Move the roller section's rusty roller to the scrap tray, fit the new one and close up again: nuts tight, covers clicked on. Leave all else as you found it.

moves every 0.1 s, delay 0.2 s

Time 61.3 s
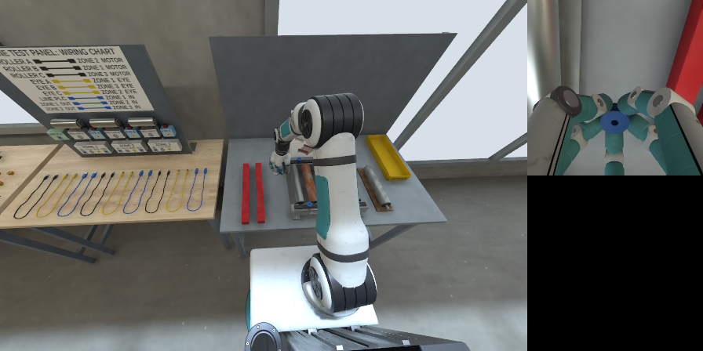C553 R517689392500600501431500573021t500482646i517495646m511515647r488515647l482494647e532555321

R494542485500525501500
R500541496500521500500
R502536500500515500500
R501527500500508501500
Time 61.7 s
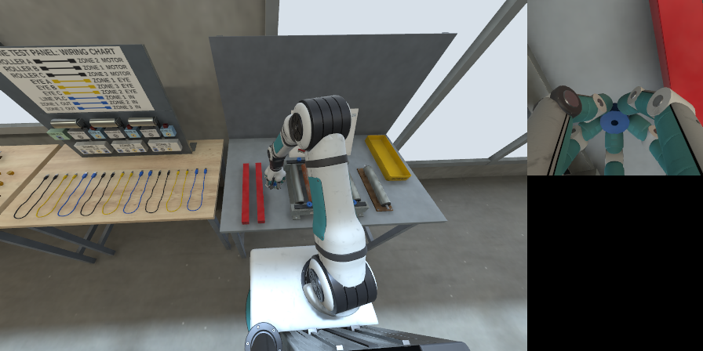C553 R512704381500600500464500593021t500482646i517495646m511515647r488515647l482494647e527557322

R501519499500503501500t500511494i486503492m489488491r512486490l516505491
R501512498t500509495i489502494m490490493r511489492l514504493
R501505499
hold
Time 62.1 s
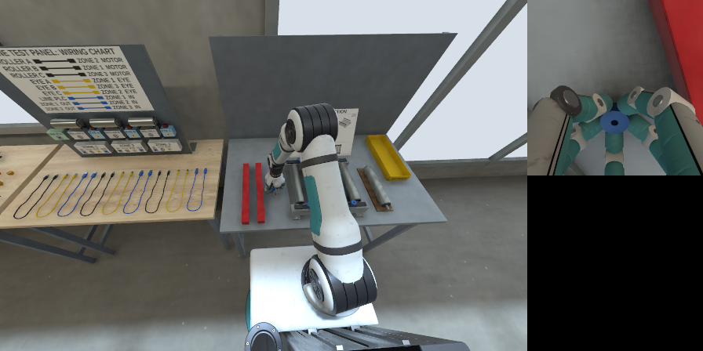C553 R512715381500600500475500597021t500482646i517494646m511515647r488515647l482494647e526565328

Rt500511495i487504493m489489492r511487491l515504492
Rt500513494i485504492m488487491r512486490l517505491
Rt500507497i492502496m493493495r507492495l510503495
Rt500501500i499500500m499499500r501499500l501500500
Rt500499500i501500500m500501500r500501500l499500500
Rm500501500r500501500
R501500499500501500500t500499499i501500499m500501499r500501499l499500499
Rm501501500r500501500
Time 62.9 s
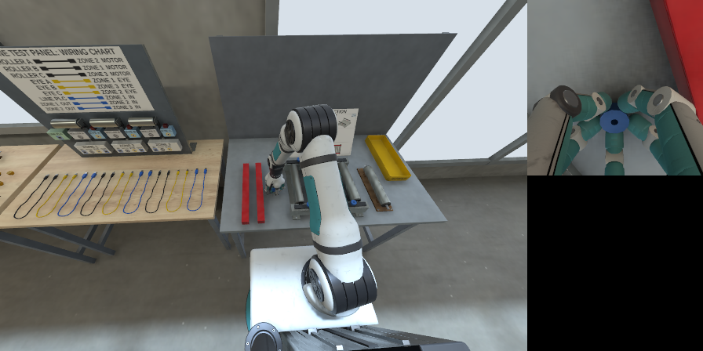C553 R512716381500600500475500597024t500480647i518494647m512516647r487516647l480493647e525566329

Rt500495500i504498500m503504500r497504500l496499500
Rt500492500i508497500m505507500r495508499l492497500
R501494500500505500500t500494500i507498501m504505500r496506499l494498500
R501482500500516500500r498503500
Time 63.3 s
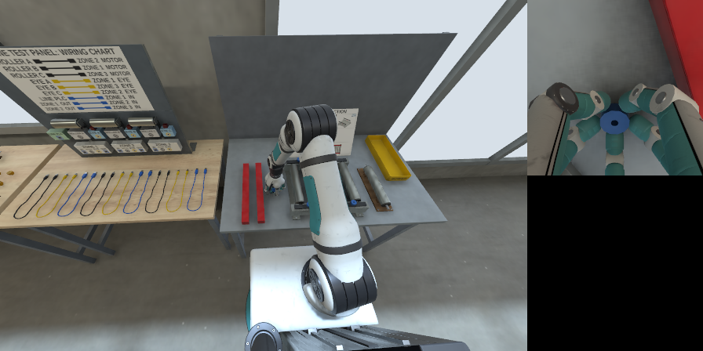C553 R512716381500600500476500597028t500478647i520493646m513518647r487517647l479493646e525566329

R501469500500529500500
R502457500500541500500
R506452504500549500500
R512452512500553500500
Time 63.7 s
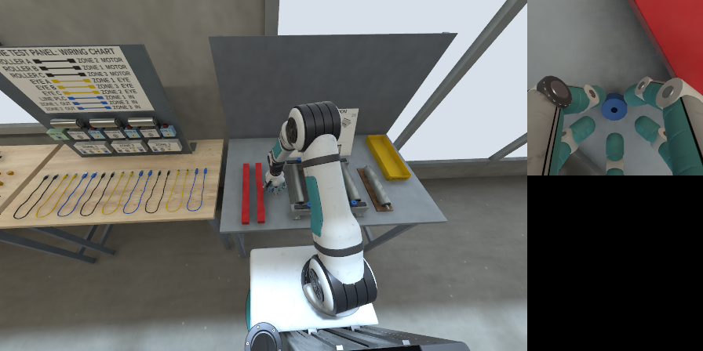C553 R512709381500600500498500600040t500472647i526491647m516523647r483523647l473491646e526562325

R519462520500555500500
R526475527500555500500
R530487531500555500500
R532495533500555500500
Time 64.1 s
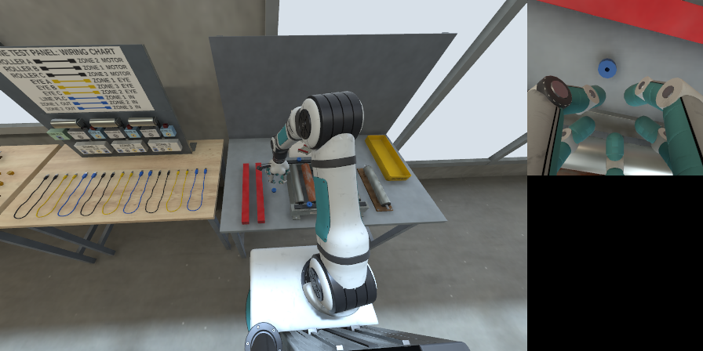C553 R518689388500600500575500566040t500472647i526491647m516523647r483523647l473491646e532553319

R532498533501555500500
R532499533501555500500
R532499533501555500500
R532499534500555500500
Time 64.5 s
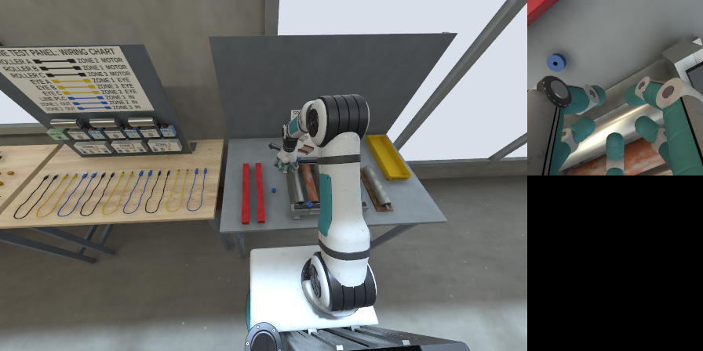C553 R531687402500600500600500492040t500472647i526491647m516523647r483523647l473491646e538559325

R532500533500553500500
R531501532501548500500
R526506526501542500500
R516514517501534500500
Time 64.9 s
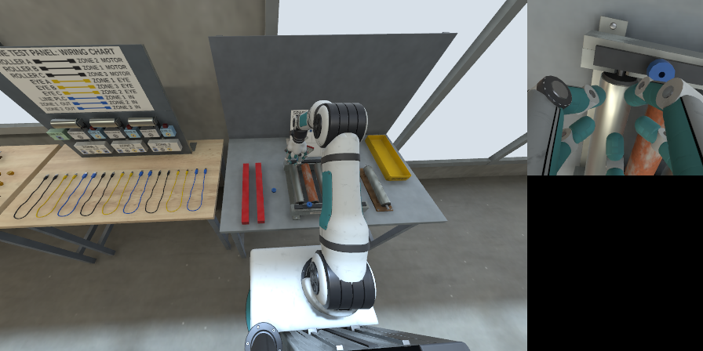C553 R542687415500600499571500429040t500472647i526491647m516523647r483523647l473491646e543567331

R508519508501526500500
R503518502501519499500
R501513499500513499500
R500506499500506500500
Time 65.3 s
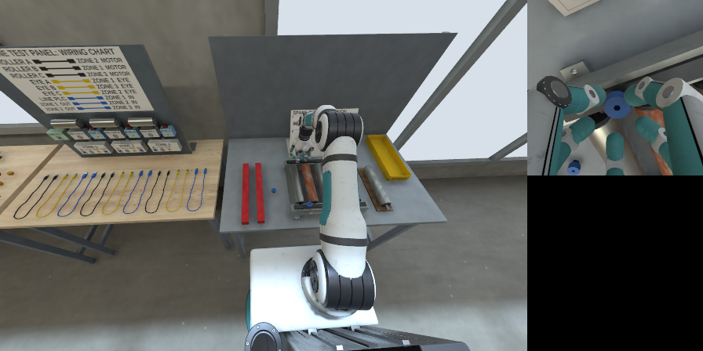C553 R549693423500600500526500403040t500472647i526491647m516523647r483523647l473491646e546576336

hold
hold
hold
Rt500503500i497501500m498497500r502497500l503501500
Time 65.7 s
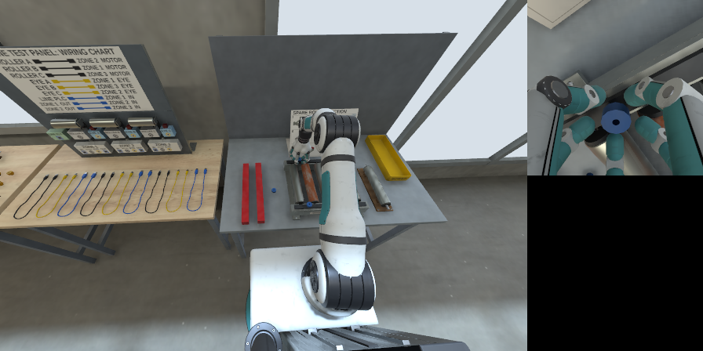C553 R550697423500600500515500401040t500472647i526491647m516523647r483523647l473491646e546578338

Rt500507500i494502500m496494500r504494500l506502500
Rt500510500i491503500m494492500r506492500l509503500
Rt500511500i489504500m493491500r507491500l510503500
Rt500505500i494502500m496495500r504495500l505502500
R500499498500497500500t500499499i500500499m500499499r501499499l505502500
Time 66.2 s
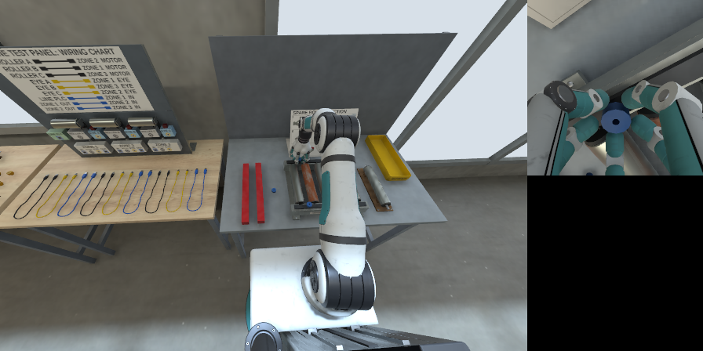C553 R550697423500600500515500401028t500479647i521493647m513518647r487518647l478493647e546578338

R500500498500479500500t500507496i491503495m495492495r505493495l506502496
R500500499500459500500t500514493i483506490m490485490r510487490l514505491
R501499499500449500500t500519490i475508485m485479485r514481486l520507486
R501499499500446500500t500518490i474507484m485478484r515481485l521507486
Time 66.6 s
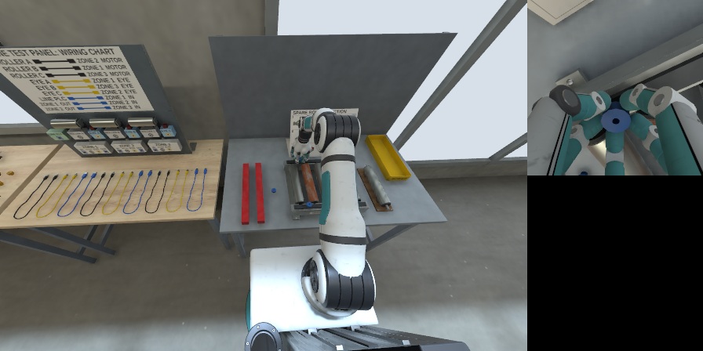C553 R550697423500600500535500406022t500481647i520494648m511516648r489515647l483494647e546578338

R501499499500445500500r516481486l520507487
R500498499500445500500i475506485
R500498499500446500500r516482486
R500499499500446500500
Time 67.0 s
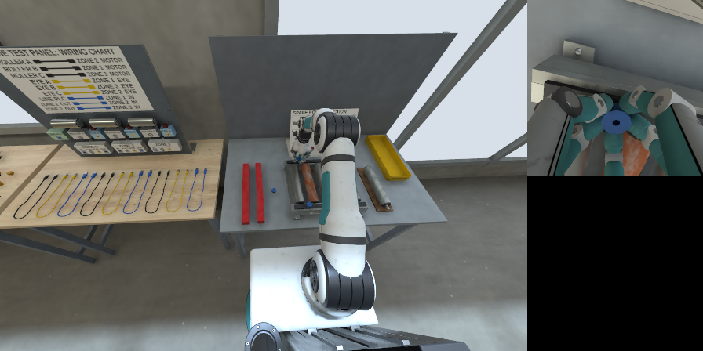C553 R550697423500600500587500450020t500482647i518495647m511515647r488514647l484494646e546578338

R500499499500445500500
R500498499500445500500
R500498499500445500500i475505485r517482485l520508487
R500499499500445500500
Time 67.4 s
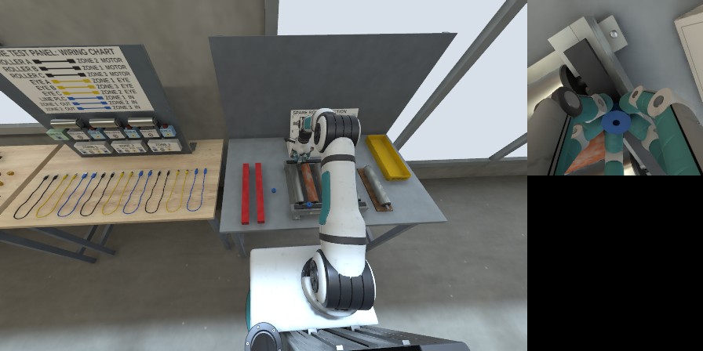C553 R550697423501600500596499527020t500482647i518495647m511516647r488514647l484494646e546578338

R500499499500445500500
R500498499499446500500
R500498499499446500500
R499499499500445500500i475505485r518483485l520507487
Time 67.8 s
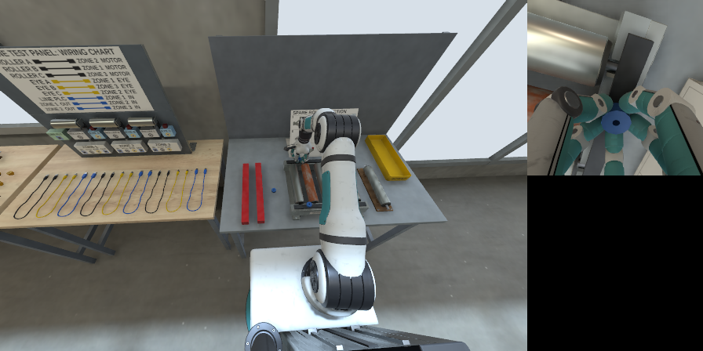C553 R550697423500600501547499588020t500482647i518495647m511515647r489514647l484495646e546578337

R499499499500445500500
R499498499500445500500
R499499498500445500500
R499499498500446500500
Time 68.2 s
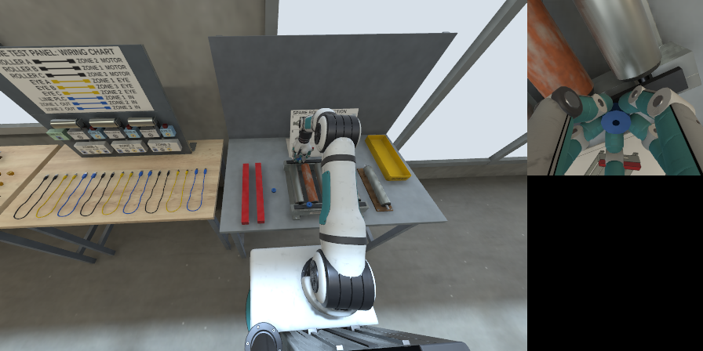C553 R550697424500600500460500592020t500482647i518495647m511515647r489514647l483495646e546578338

R499498498500446500500
R499498498500445500500
R499499498500445500500
R499499498500445499500
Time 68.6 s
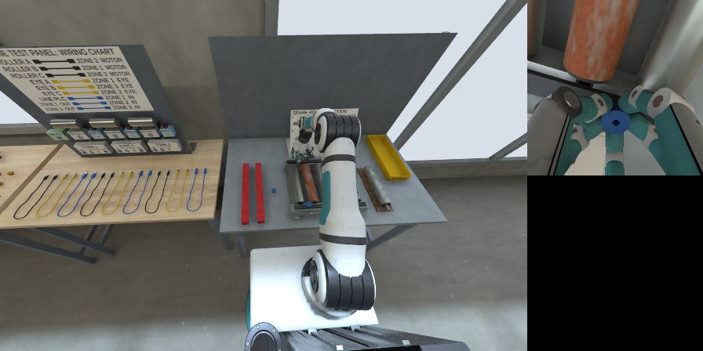C553 R550696423500600500406500535020t500482647i518494647m511515647r489514647l483495646e546578337

R500498497500445499500
R500498497500445500500
R500499498500446500500
R500498498500446500500
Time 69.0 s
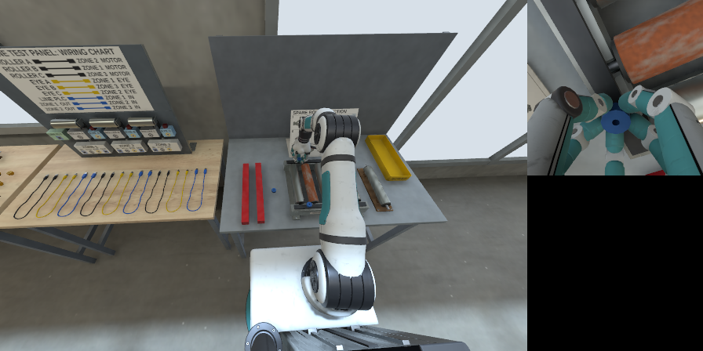C553 R550696423500600500410501456020t500482647i518494647m511515647r489514647l483495646e546578337

R500498498500445500500
R500499498500457500500
R501498498500479500500
hold
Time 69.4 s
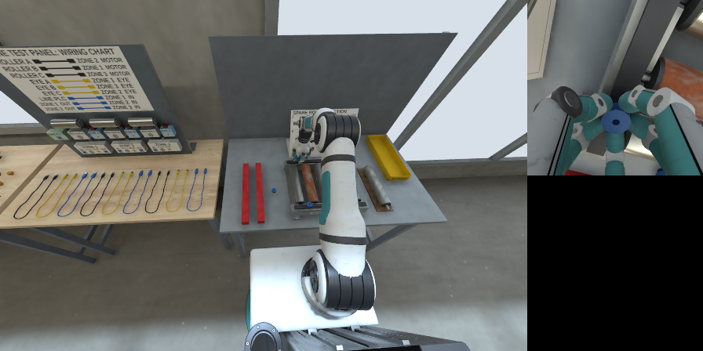C553 R550696423500600500467500406020t500482647i518494647m511515647r489514647l484495646e546578337

R501499498
hold
Rt500509495i486503493m492489493r510491493l511503494
Rt500501500i499500500m500499500r500499500l501500500
Rt500499500i501500500m500501500r500501500l499500500
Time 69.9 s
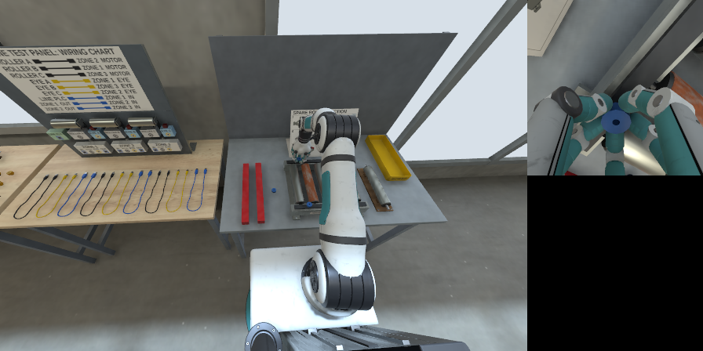C553 R550696423500600500477500403022t500481647i519494648m512515648r489515647l483494646e546578337

Rm500501500r500501500
R501499498500512500500t500500499i500500499m500501499r500501499l500500499
R501499499500533500500t500500499i501500499m501501499l499500499
R501499499500549500500t500496499i504499499m503504499r497504499l496499499
R501499499500554501500t500494499i506498500m503505500r496505500l493497500
R500499499500554501500i504499500l493497500
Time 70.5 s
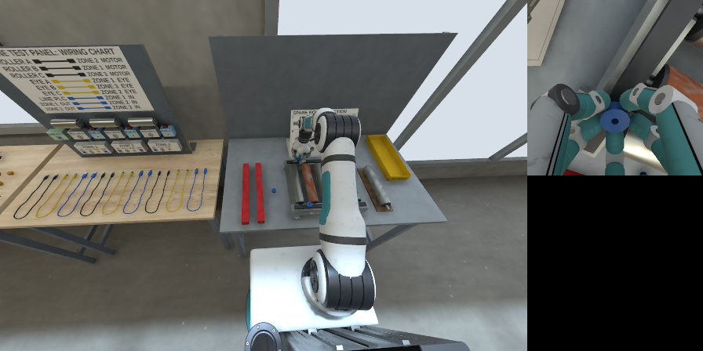C553 R550696423500600500456500410025t500479647i520493647m513517647r488516647l481494646e546578337

R500499499500554500500t500498500m501502500l497499501
R500499499500555500500
R501498499500555500500
R501498499500555500500
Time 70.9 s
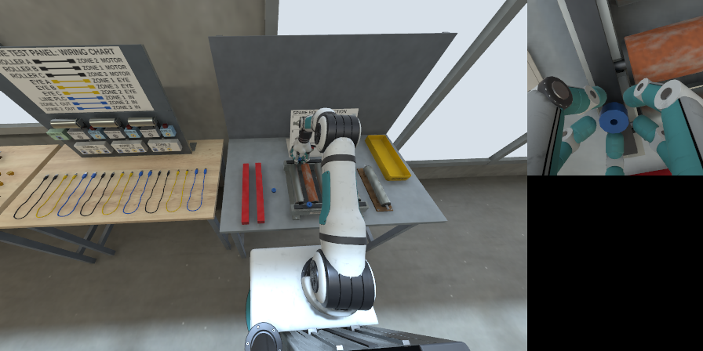C553 R550696423500600500405500468036t500473646i525492647m515521647r485521647l474492646e546578338

R501499499500554500500
R500499499500554500500
R500499499500555500500
R500499499500555500500
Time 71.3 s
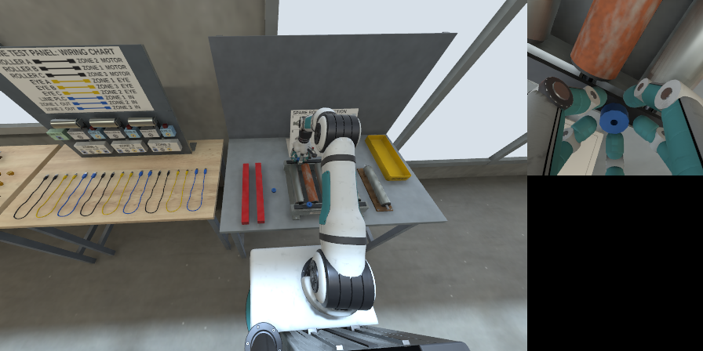C553 R550696423500600500416500555036t500474647i525492647m515521647r484521647l475492647e546578338

R501499499500554501500
R501499499500554501500
R501499499500555500500
R500499499500555500500
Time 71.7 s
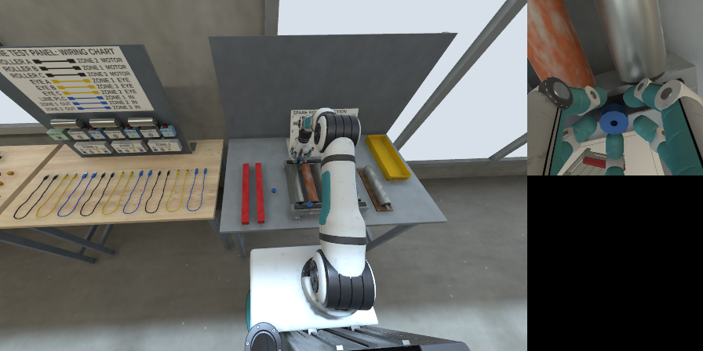C553 R550696423500600500481500598036t500474647i525492647m515521647r484521647l475492647e546578338

R500499499500555500500
R501499499500555500500
R501499499501554500500
R501499499501554500500
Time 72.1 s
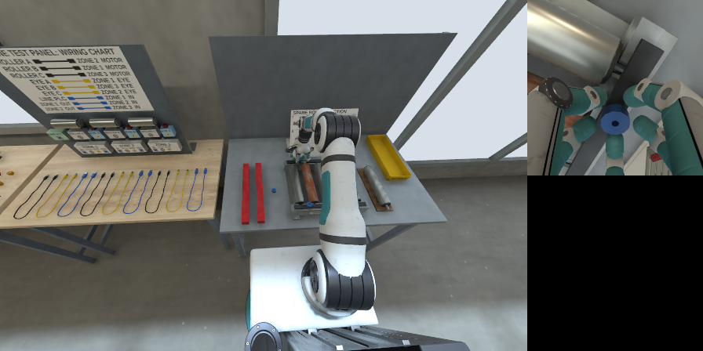C553 R550696423500600500558500581036t500474647i525492647m515521647r484521647l475492647e546578338

R500498499500555500500
R500499499500555501500
R500499499500554501500
R501499499500554500500
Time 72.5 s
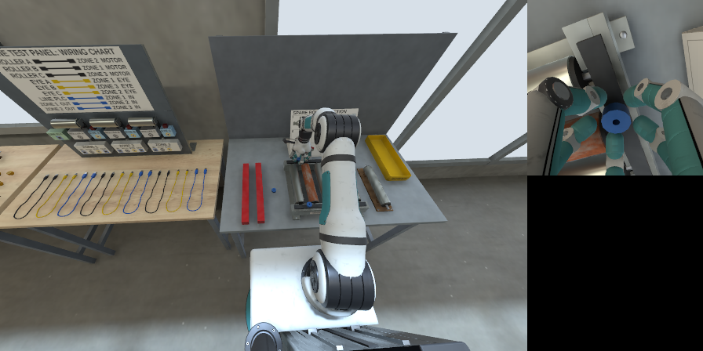C553 R550696423500600500597500525036t500474647i525492647m515521647r484521647l475492647e546578338

R501499499500555500500
R501499499500555500500
R501498499500555500500
R500499499500554500500
